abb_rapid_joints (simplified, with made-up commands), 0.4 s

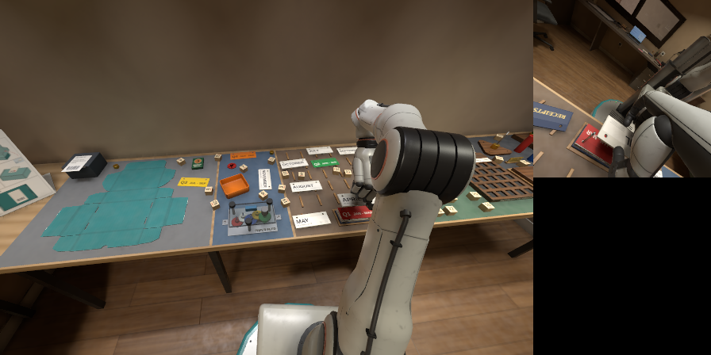R joints 15 27 85 -59 130 112, 503 -179 872, 0 3 -100, -99 -12 0, 30, tips 22 32 157, 23 101 158, 9 64 89, -15 61 80, -31 59 72. Torso joints 362. Base. Camera 24 159 1433, 72 2 -69, 3 -100 0
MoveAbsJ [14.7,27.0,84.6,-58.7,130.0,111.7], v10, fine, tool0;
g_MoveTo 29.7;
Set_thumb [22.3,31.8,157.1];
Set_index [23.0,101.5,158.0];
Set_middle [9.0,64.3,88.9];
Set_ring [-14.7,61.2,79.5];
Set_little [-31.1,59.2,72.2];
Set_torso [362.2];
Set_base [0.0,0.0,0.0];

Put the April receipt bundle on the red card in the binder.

MoveAbsJ [15.1,27.3,84.1,-59.1,130.1,111.3], v10, fine, tool0;
g_MoveTo 14.7;
Set_thumb [22.1,39.6,155.1];
Set_index [24.1,93.9,155.0];
Set_middle [9.0,63.7,89.4];
Set_ring [-15.0,61.6,78.9];
Set_little [-30.1,58.7,72.6];
Set_base [0.1,-0.1,0.0];
